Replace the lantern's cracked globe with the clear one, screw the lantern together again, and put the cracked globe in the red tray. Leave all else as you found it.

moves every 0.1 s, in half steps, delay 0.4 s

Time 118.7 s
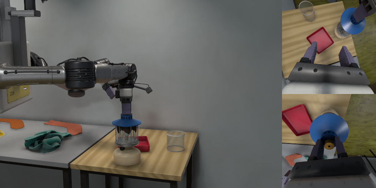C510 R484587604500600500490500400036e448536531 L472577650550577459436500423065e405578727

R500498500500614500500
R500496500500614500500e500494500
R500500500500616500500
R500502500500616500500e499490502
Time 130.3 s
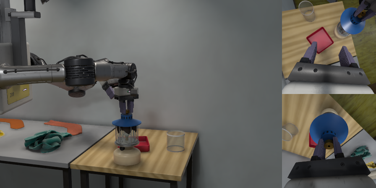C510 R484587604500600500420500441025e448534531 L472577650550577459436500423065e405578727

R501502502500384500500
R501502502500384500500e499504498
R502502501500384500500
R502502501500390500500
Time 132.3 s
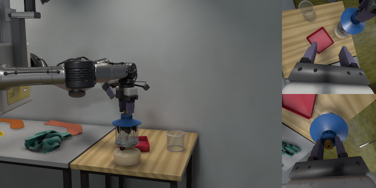C510 R484587604500600500558500418036e448536531 L472577650550577459436500423065e405578727

R500500500500616500500
R500500500500616500500
R500502500500616500500e501494504
R500500500500614500500
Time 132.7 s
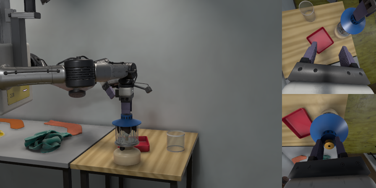C510 R484587604500600500480500402036e448535531 L473577650550577459436500423065e405578727

R500498500500614500500
R500498500500616500500e501492504
R500500500500616500500
R500500500500616500500
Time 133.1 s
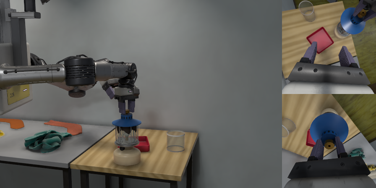C510 R484587604500600500414500448036e448534532 L472577650549577459436500423065e405578727

R500500500500616500500e501492504
R500500500500614500500
R500500500500614500500e499490502
R500502500500616500500
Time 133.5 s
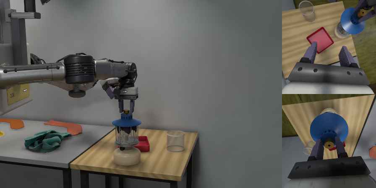C510 R484587604500600500404500528036e448532532 L472577650550577459436500423065e405579727

R500500500500616500500e499486504
R500500500500616500500
R500498500500616500500
R500500500500614500500e499492502
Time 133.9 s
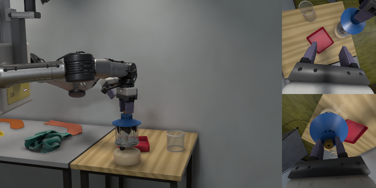C510 R484587604500600500455500589036e448531532 L473577650550577459436500423065e405578727

R500500500500614500500
R500500500500616500500e498486501
R500500500500616500464
R500500500500616500500
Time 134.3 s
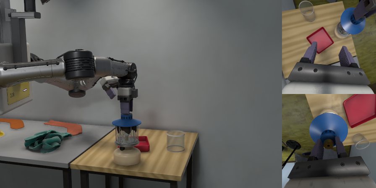C510 R484587604500600500535500594036e447529533 L473577650550577459436500423065e405578727

R500500500500608500500e497482503
R500500500500570500500
hold
hold
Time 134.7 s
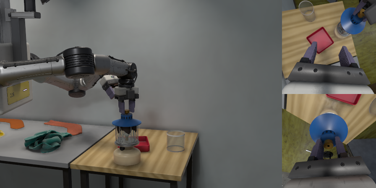C510 R484587604500600500592500538036e447526533 L472577650550577459436500423065e405578727

hold
hold
hold
R502502501500454500500
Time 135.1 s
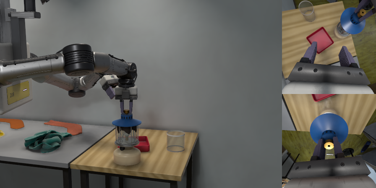C510 R484587604500600500600500498025e447524534 L472577650549577459436500423065e405578727

R502502501500408500500
R502502501500384500500
R502502501500382500500e502516499
R502504501500382500500
R502504501500382500500e501510498
R502504501500382500500
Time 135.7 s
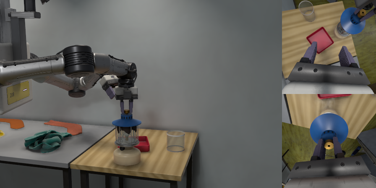C510 R484587604500600500596500527025e447525533 L472577650549577459436500423065e405578727

R502504501500382500500
R502504501500384500500e502510501
R502504501500382500500
R501504502500382500500
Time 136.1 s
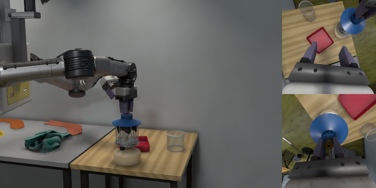C510 R484587604500600500545500589025e447528532 L472577650550577459436500423065e405578727

R501504502500382500500e501510502
R501504502500382500500
R501504502500382500500
R501504502500382500500e501510502
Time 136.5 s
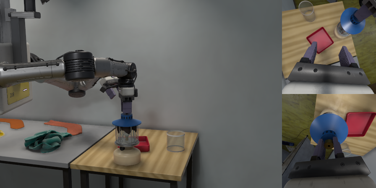C510 R484586604500600500466500594025e448530532 L472577650550577459436500423065e405578727

R501504502500382500500
R501504502500382500500
R501504502500382500500e500506500
R501504502500382500500
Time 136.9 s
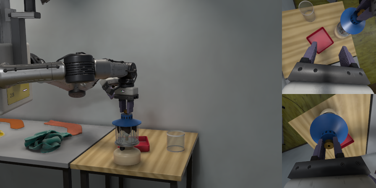C510 R484586604500600500408500539025e448532532 L472577650550577459436500423065e405578727

R501504502500382500500
R499504502500382500500e499508496
R499504502500382500500
R501504502500382500500
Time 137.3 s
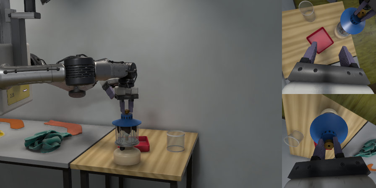C510 R484586604500600500409500459025e448533532 L472577650550577459436500423065e406579727

R501504502500382500500e501504504
R499504502500382500500
R499504502500382500500
R501504502500382500500e500506500
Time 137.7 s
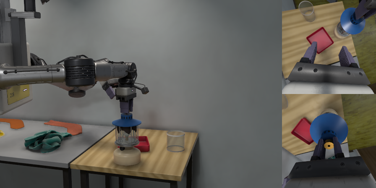C510 R484586604500600500468500405025e448534531 L473577650550577459436500423065e405578727

R501504502500390500500
R499504502500428500500
R502504501500468500500
hold
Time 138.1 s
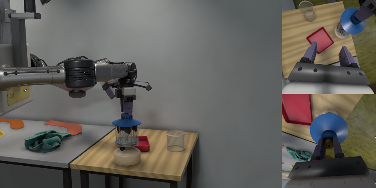C510 R484586604500600500548500412025e448535531 L473577650550577459436500423065e406579727

hold
R502500501
R502496501
R502494501
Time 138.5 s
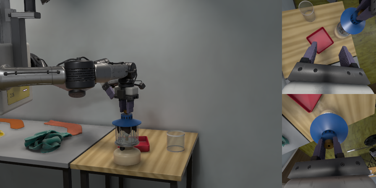C510 R484586604500600500585500448025e448536531 L473577650549577459436500423065e405578727

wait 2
R501496502500500500510
R502498501
R502500501
R502500501500508500500
R500502500500546500500
R498502499500586500500e500494500
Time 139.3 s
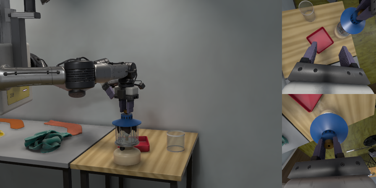C510 R484586604500600500586500448025e448536531 L472577650550577459436500423065e405578727

R498502499500610500500
R500500500500614500500
R500500500500616500500e500496500
R500500500500616500500
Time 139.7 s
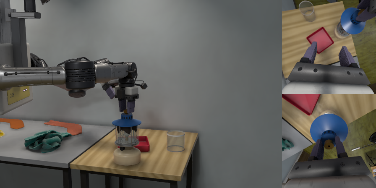C510 R484586605500600500573500431035e448536531 L472577650550577459436500423065e405578727

R500500500500616500500e499488502
R500502500500616500500
R500498500500616500500
R500500500500614500500e501494504
